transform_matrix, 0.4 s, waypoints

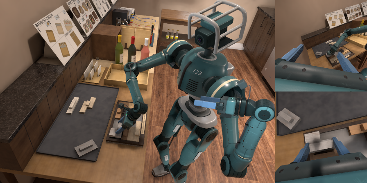R 494 -42 69, 47 -28 -84, -50 -87 1, 73. L 288 292 496, 63 -74 -24, -75 -50 -43, 110. Base. Camera 778 726 982, -35 -71 -61, -92 39 8
right matrix: 0.730 -0.496 0.470 0.494 -0.413 -0.868 -0.275 -0.042 0.545 0.007 -0.838 0.069; gripper: 0.073
left matrix: -0.201 -0.751 0.629 0.288 -0.451 -0.499 -0.740 0.292 0.869 -0.433 -0.238 0.496; gripper: 0.110
base: 0.000 0.000 0.000

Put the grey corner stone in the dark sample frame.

right matrix: 0.729 -0.496 0.472 0.492 -0.413 -0.868 -0.275 -0.043 0.546 0.005 -0.838 0.068; gripper: 0.058
left matrix: -0.202 -0.750 0.629 0.288 -0.451 -0.499 -0.740 0.292 0.869 -0.433 -0.237 0.496
